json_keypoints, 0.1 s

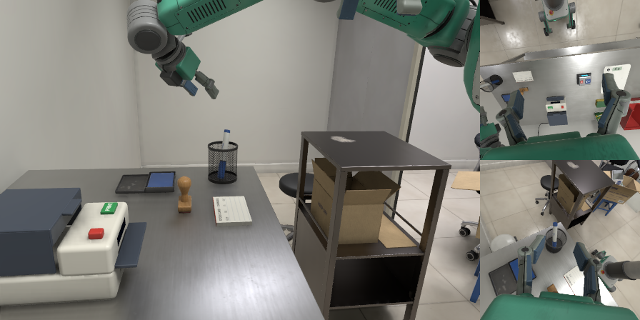R 558 -459 1151, -55 -54 -64, -70 72 0, 51. L 400 -34 1305, 0 0 -100, 0 100 0, 116. Camera 667 404 1280, -22 -92 -33, -97 22 3
{"right": {"points": [624.4, -394.6, 1227.2, 582.9, -484.8, 1151.0, 533.3, -433.8, 1150.9]}, "left": {"points": [400.0, -33.9, 1424.7, 399.8, 34.3, 1304.8, 399.9, -101.7, 1304.6]}}

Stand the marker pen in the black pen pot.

{"right": {"points": [625.3, -395.1, 1229.0, 583.5, -485.4, 1153.0, 534.0, -434.2, 1152.8]}, "left": {"points": [400.2, -34.1, 1424.7, 399.9, 34.2, 1304.8, 400.0, -101.8, 1304.5]}}
